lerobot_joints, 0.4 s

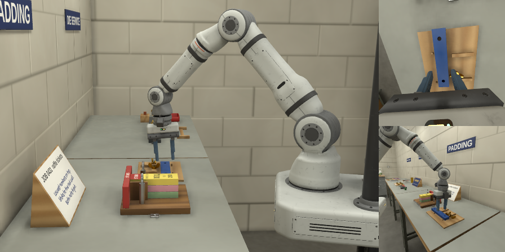R joints 20 36 100 -3 47 -122, 565 -189 60, -7 -2 -100, 96 26 -7, 45. Torso joints 513. Base. Camera 187 1342 502, 18 -96 -20, -98 -19 1
{"j1.pos": 19.5, "j2.pos": 36.4, "j3.pos": 99.7, "j4.pos": -3.4, "j5.pos": 47.5, "j6.pos": -122.5, "grip.pos": 41, "t1.pos": 512.8, "forward.pos": 0.0, "left.pos": 0.0, "turn_left.pos": 0.0}

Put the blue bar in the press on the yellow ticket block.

{"j1.pos": 19.8, "j2.pos": 35.5, "j3.pos": 104.8, "j4.pos": 0.6, "j5.pos": 39.4, "j6.pos": -125.5, "grip.pos": 41, "t1.pos": 512.8, "forward.pos": 0.1, "left.pos": 0.0, "turn_left.pos": 0.0}
